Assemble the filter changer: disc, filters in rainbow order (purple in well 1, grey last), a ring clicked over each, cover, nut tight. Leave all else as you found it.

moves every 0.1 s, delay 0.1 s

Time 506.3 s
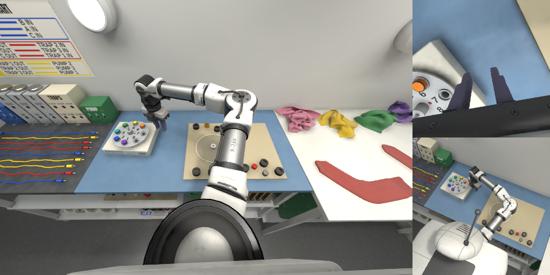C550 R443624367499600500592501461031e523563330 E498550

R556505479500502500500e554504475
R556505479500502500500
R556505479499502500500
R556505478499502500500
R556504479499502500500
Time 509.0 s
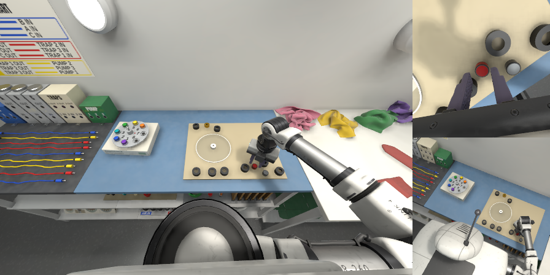C550 R554638326500600500587500450031e587569242 E498550

R501511500
R500512500
R500509500
R500506499
R500503500
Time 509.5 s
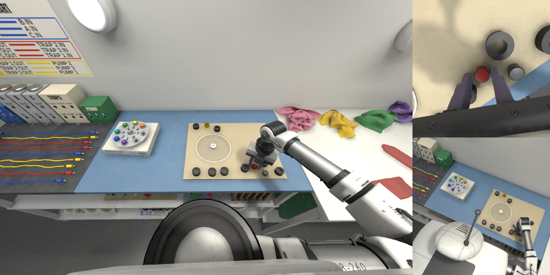C550 R554642326500600500587500450031e588571242 E498550

hold
hold
R501500500500500500487
hold
hold
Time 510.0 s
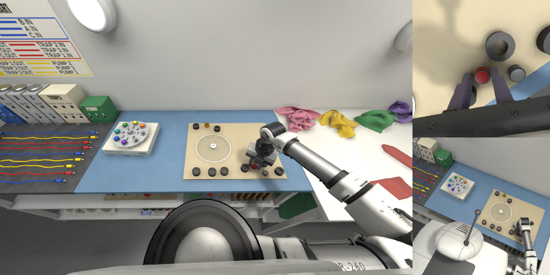C550 R555643326500600500587500450031e588572242 E498550

hold
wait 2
R500499500
R500492500
R497484500
R486475504
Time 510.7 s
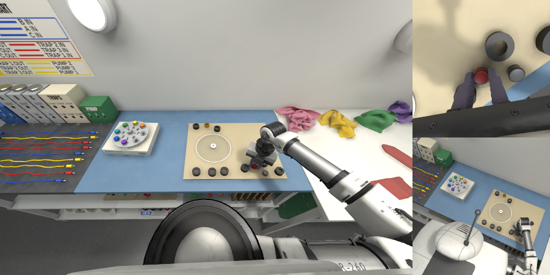C550 R555642326500600500587500450023e587571242 E498550

R472472508
R458478513e498492533
R450487515
R445493517500500500500
R445495516
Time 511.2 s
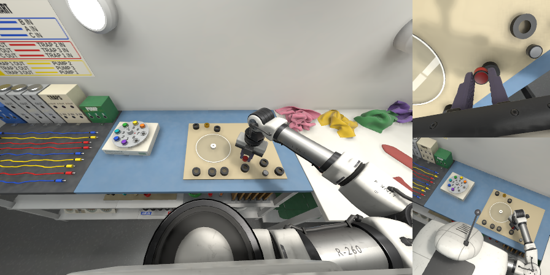C550 R539632330500600500587500450023e587566253 E498550

R444495516
R445495516
R445495517
R445496517
R445495517
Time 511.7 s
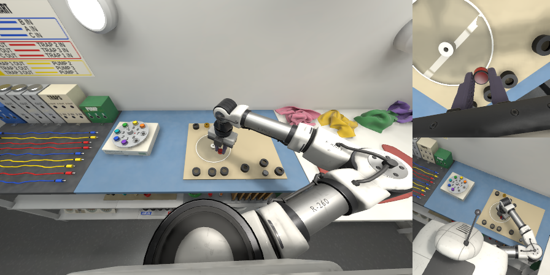C550 R511629338500600500587500450023e580564280 E498550

R445495517
R445495516
R445496516
R445495517501500500500
R445495517
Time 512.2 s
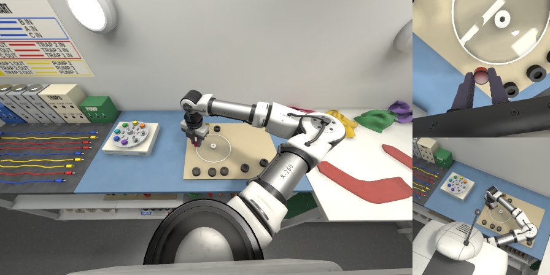C550 R483627347500600499587500450023e563562305 E498550

R445495517
R445495516
R445495516
R445495516
R445496517
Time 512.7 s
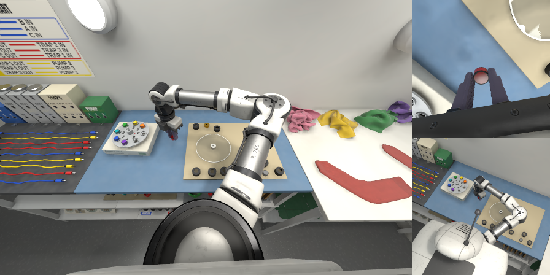C550 R455624355500600500587500450023e540561323 E498550

R445495517
R445496517
R446497516
R452501514
R460504512
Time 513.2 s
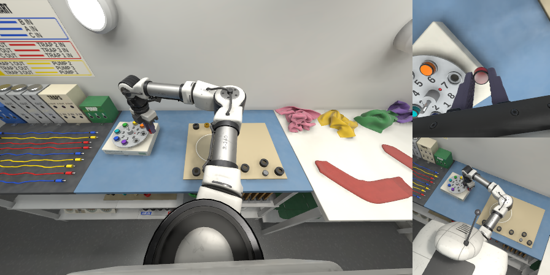C550 R427622363500600499587500450023e512561333 E498550

R474508509
R487509505
R496507502
hold
R500500500
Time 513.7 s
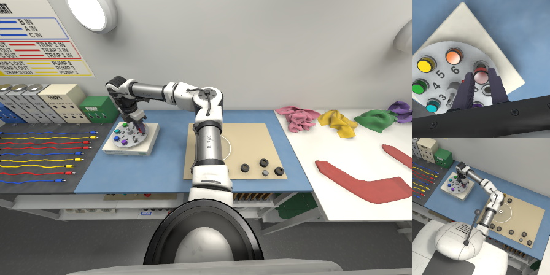C550 R415625367500600500587500450023e500564334 E498550

hold
hold
R501504500
R501509500
R501511500
R500508500
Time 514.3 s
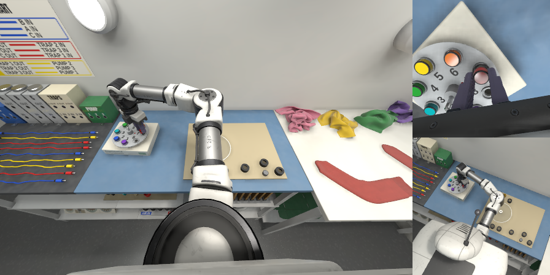C550 R415627367500600500587500450023e500564334 E498550

R500506500
R500506500
hold
hold
hold
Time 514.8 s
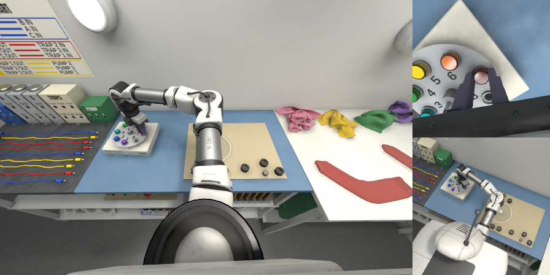C550 R415630367500600500587500450023e500566335 E498550

R500500500500500500510
R500500500500500500508
hold
hold
R500499500
R500493500
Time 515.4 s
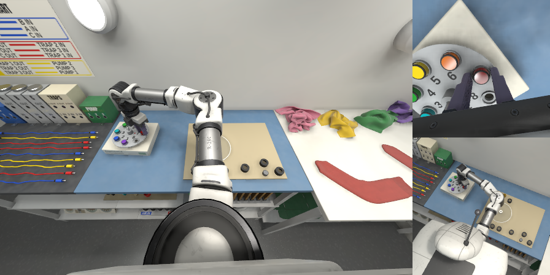C550 R415630367500600500587500450031e500566335 E498550

R504485499
R519481494
R535483488e537492496
R548491484
R553498482
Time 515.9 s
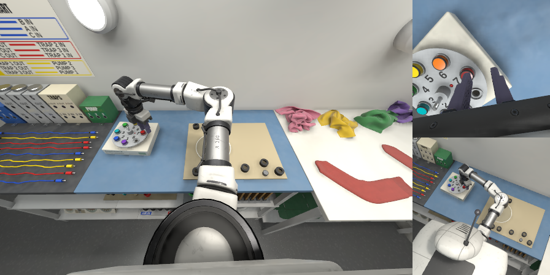C550 R425623364500600500587501450031e508563334 E498550

R555503482
R555504481
R554504481
R554504482
R554505482
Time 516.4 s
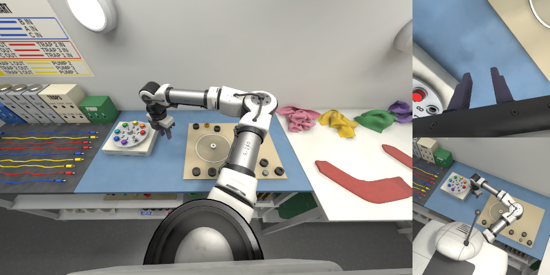C550 R452624355499600501587501450031e535561326 E498550

R555505482
R555504481
R554504482
R554504482
R554505482e538505457
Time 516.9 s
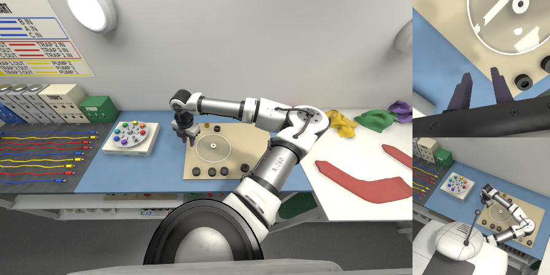C550 R479626345500600501587501450031e560562309 E498550

R554504482
R554504481
R554504481
R554505482
R553505482
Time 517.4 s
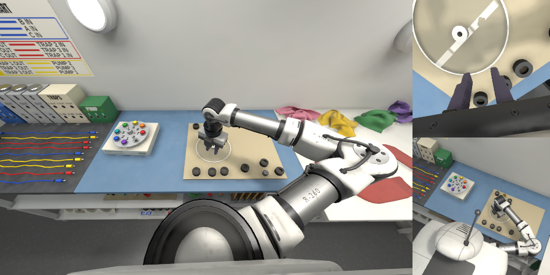C550 R507629336500600501587501450031e578563284 E498550

R554505482
R554504482
R554504482499500500500
R554504482e507505448
R554504482e504507450
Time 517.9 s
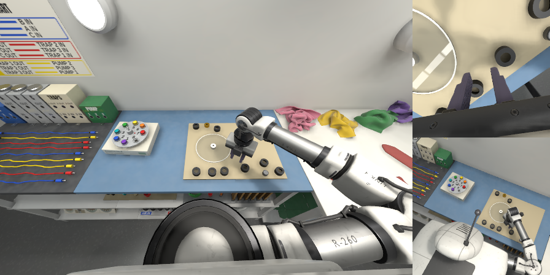C550 R534631327499600500587501450031e586565256 E498550

R553505482e501504453
R552506482e498504460
R546509484e497503467
R538511487e497505476
R525512492
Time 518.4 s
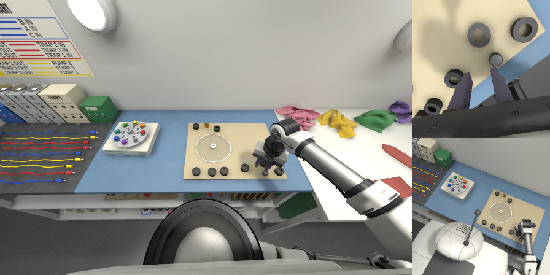C550 R560634318500600500587500450031e587567233 E498550

R513510496
R504507499
hold
hold
hold
R501504500
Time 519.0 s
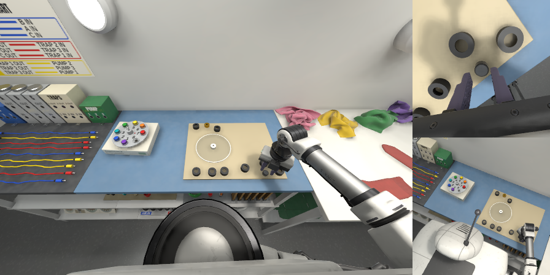C550 R565638317500600500587500450031e586569229 E498550

R501508501
R501511501
R500511501
R500509500
R500506500
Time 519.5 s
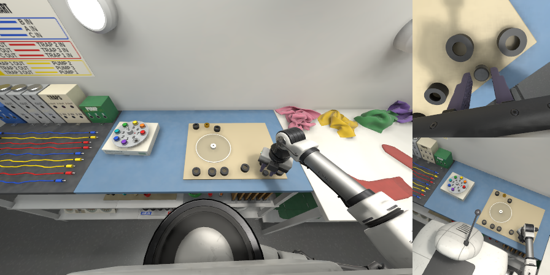C550 R565642317500600500587500450031e586571230 E498550

R500503500
R500501500
hold
R500500500500500500487
hold
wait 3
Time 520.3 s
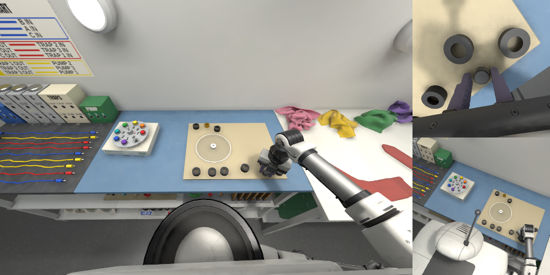C550 R565643317500600500587500450031e586572230 E498550

hold
R500496500
R500488500
R493479502
R478473505
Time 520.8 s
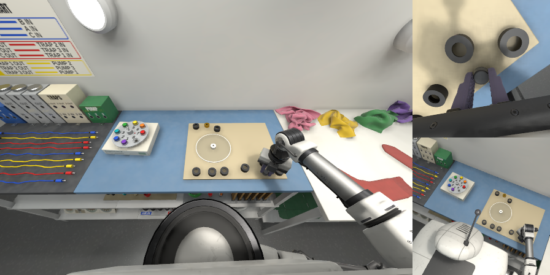C550 R565641317500600500587500450024e586571230 E498550

R462474509
R451483512
R446491514
R443495514
R443495514e498499548
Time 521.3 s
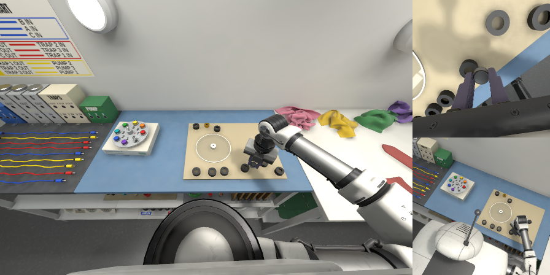C550 R546631322500600500587500450024e587565241 E498550

R443495514e496500550
R443495514e491499555
R443496514
R443496514
R444496514
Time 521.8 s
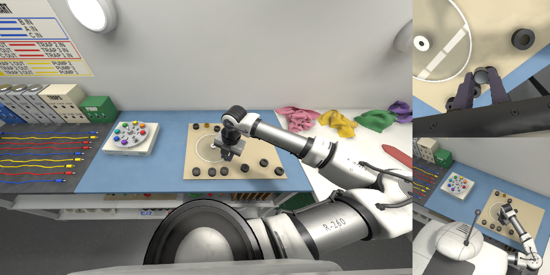C550 R517629329500600500587500450024e584564268 E498550

R443495514
R443495514
R443496514501500500500
R444496514
R444496514
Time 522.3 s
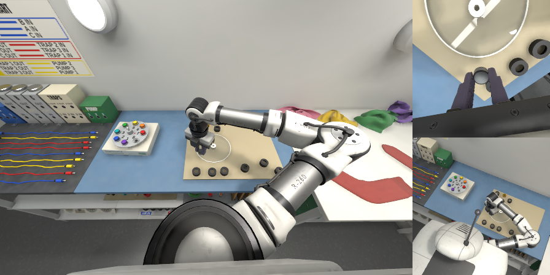C550 R488627336500600500587500450024e570561297 E498550

R443495515
R443495514
R443495514
R443496514
R443496514
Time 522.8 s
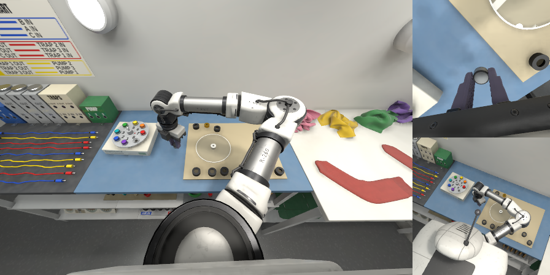C550 R460624343500600500587500450024e547560319 E498550

R444496514
R444495514
R443495514
R443496514
R447499513
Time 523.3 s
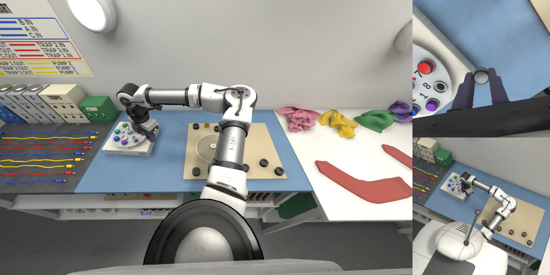C550 R431622350500600500587500450024e519560331 E498550

R453503512
R465506509
R480509506
R492508503
hold
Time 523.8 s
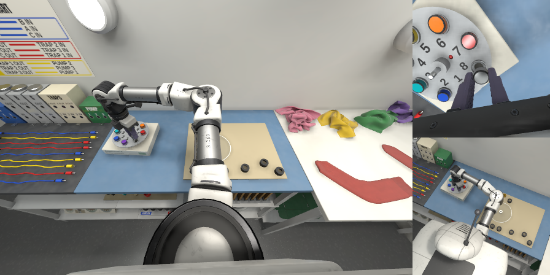C550 R410624355500600500587500450024e498562334 E498550

R499501500
hold
hold
R501505500
R501509500
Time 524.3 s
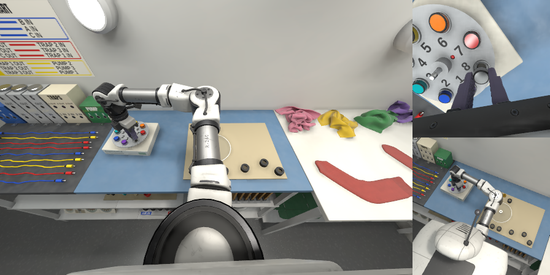C550 R409625355500600500587500450024e498562334 E498550

R501511500
R501509500
R500507500
R500505500
R500503500
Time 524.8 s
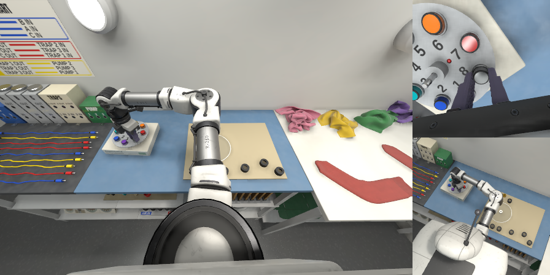C550 R410629355500600500587500450024e498565335 E498550

hold
hold
R500500500500500500510
R500500500500500500507
hold
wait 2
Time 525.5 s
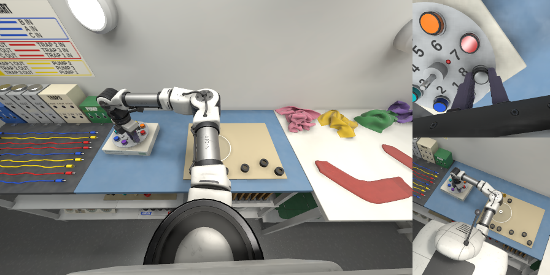C550 R410630355500600500587500450029e498565335 E498550

hold
R500499501
R500493501
R502486501
R514480507
R528480513
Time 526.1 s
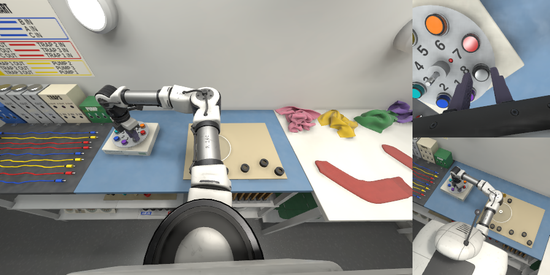C550 R410626355500600500587500450031e498564334 E498550

R541488520
R547498523
R549506524
R549508524500500500513
R549509524
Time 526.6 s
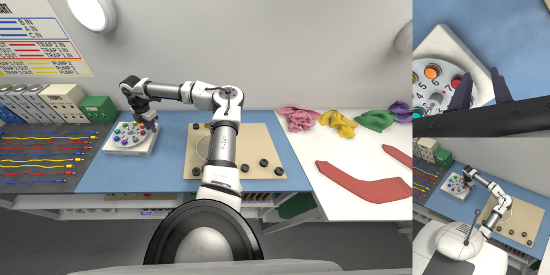C550 R432624366499600500587500450031e514561332 E498550

R549508524
R549509523e531509491
R549509523
R549509524
R549508525
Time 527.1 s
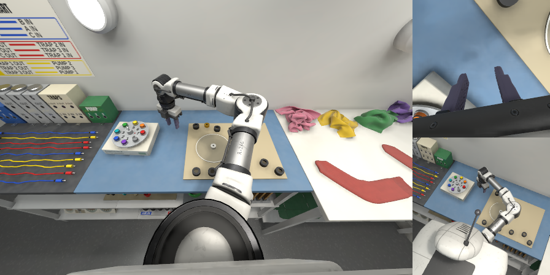C550 R456628378499600500587501450044e531565328 E498550

R548510523
R546512522
R540514519
R532515516
R519515510500500499500
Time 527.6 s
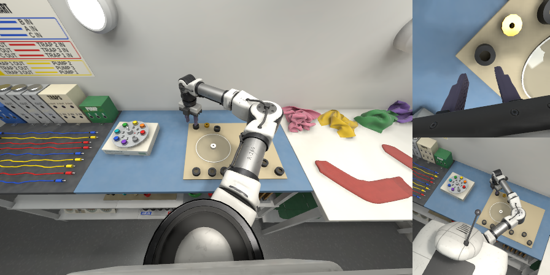C550 R479634389499600500587501450044e541568323 E498550

R509513505
R502507501
hold
hold
R500500500
hold
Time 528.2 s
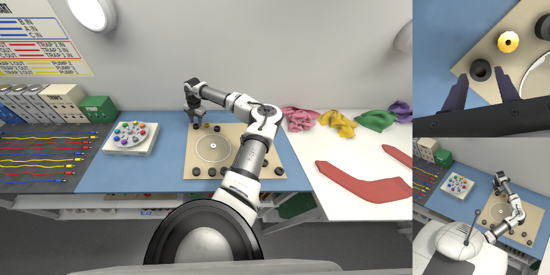C550 R483638391500600500587500450044e542570323 E498550

R500502500
R499505500
R499509501
R499512501
R500511500
R500509500
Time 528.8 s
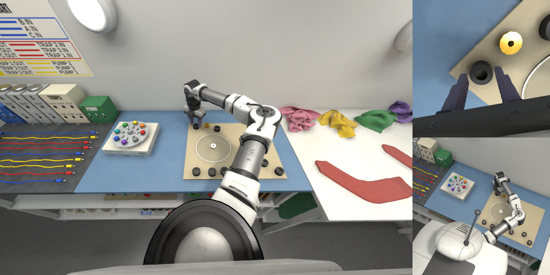C550 R482641391500600500587500450044e542572323 E498550

R500505500
hold
hold
R500500500500500500479
hold
hold
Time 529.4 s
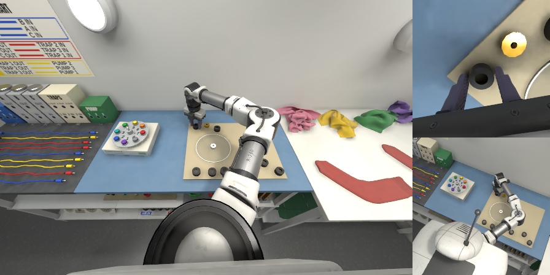C550 R482643391500600500587500450044e542573323 E498550

hold
hold
hold
R499496499
R497489498
R488481494
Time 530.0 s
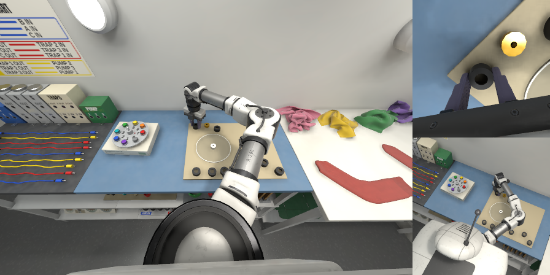C550 R482642391500600500587500450036e542573323 E498550

R474475488
R461475482
R454479479
R451484477
R449486477
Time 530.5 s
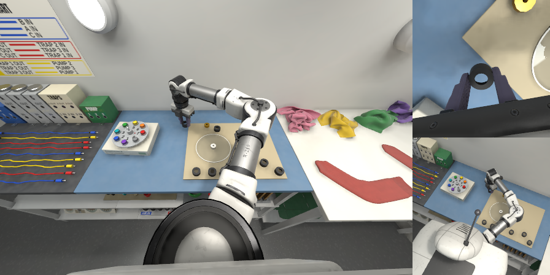C550 R466632383500600500587500450036e537567326 E498550

R449487476
R450487476
R450487476
R450487477
R449487477
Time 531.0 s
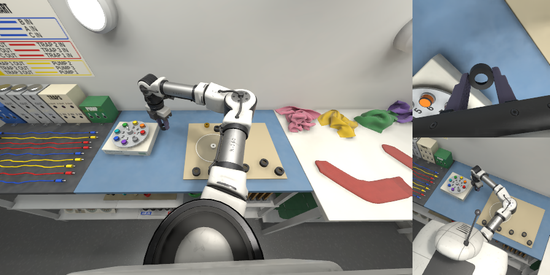C550 R440625371500600500587500450036e523563331 E498550

R450486477
R450486476
R450487476
R449489476
R449493476
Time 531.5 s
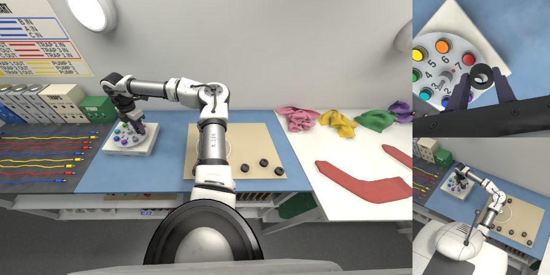C550 R415618359500600500587499450036e504559334 E498550

R455503479
R466516484
R479522491
R490519496
R497512498
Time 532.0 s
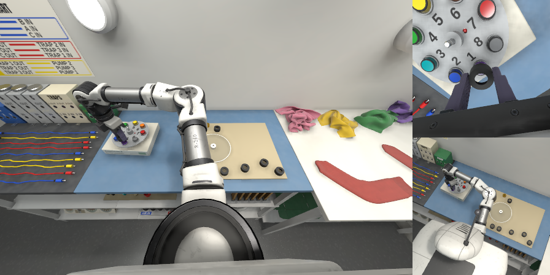C550 R397623351501600500587499450036e486561333 E498550

hold
hold
hold
R501504501
R501507501
R501509501
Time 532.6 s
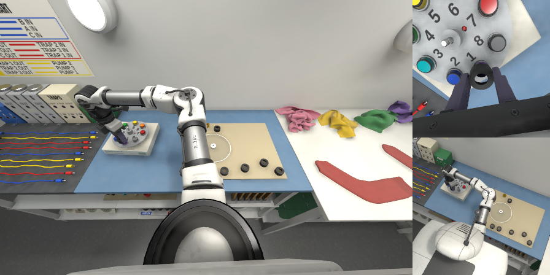C550 R397625351500600500587500450036e486563334 E498550

R501508500
R501508500
R500507500
R500507500
R500507500
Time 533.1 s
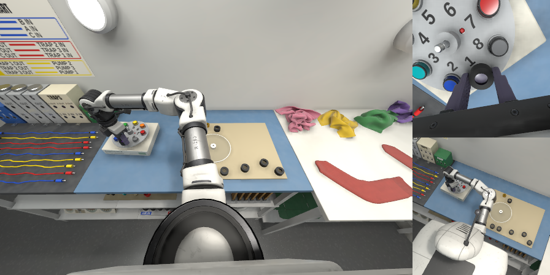C550 R397630351500600500587500450036e486565334 E498550

R500508500
R500510500500500500500
hold
hold
hold
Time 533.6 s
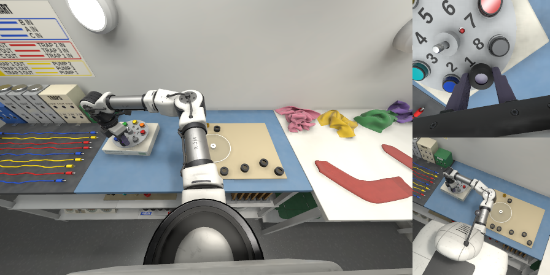C550 R397631351500600501587501450036e486566334 E498550

R500513500
R500516500
R500519500
R500520500
R501521500
R501520500
R501517500
R500512500
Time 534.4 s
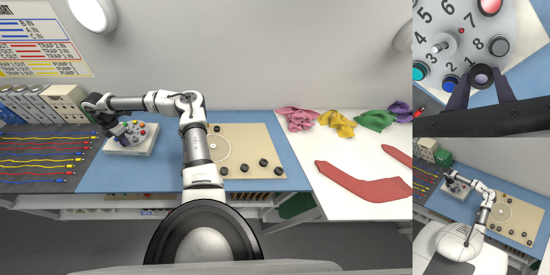C550 R397631352499600501587502450036e486566335 E498550

R500507500
R500502500
R500499500
R500496500
hold
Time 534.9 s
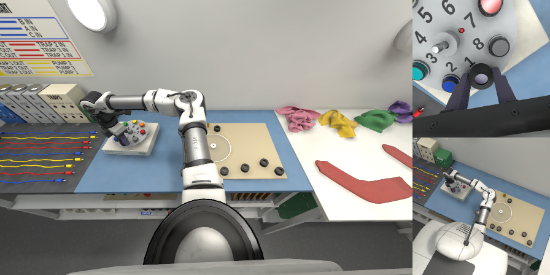C550 R397630351500600500587500450036e486565334 E498550

hold
hold
hold
R500500500
R501502500501500500510
R501502500501500500508
